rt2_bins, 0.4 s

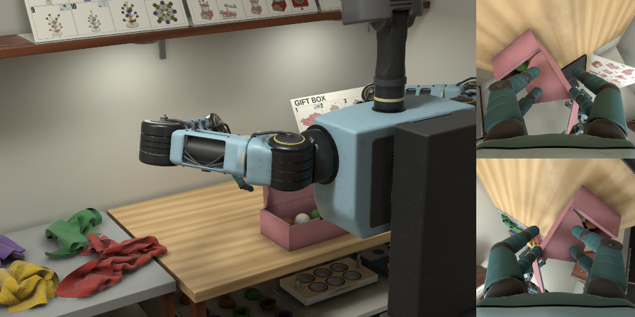R 524 -216 177, 12 66 -74, -83 -34 -44, 46, tips 19 -31 131, 19 31 131, -19 31 131, -19 -31 131. L 526 38 178, 12 -66 -74, 83 -35 44, 46, tips 19 31 131, 19 -31 131, -19 -31 131, -19 31 131. Base. Camera -972 952 827, 82 -47 -32, -51 -86 -3

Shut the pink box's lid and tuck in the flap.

0 112 138 121 128 128 128 150 128 128 128 128 128 128 128 128 128 128 128 128 113 116 122 128 128 130 151 128 128 128 128 128 128 128 128 128 128 128 128 128 128 128
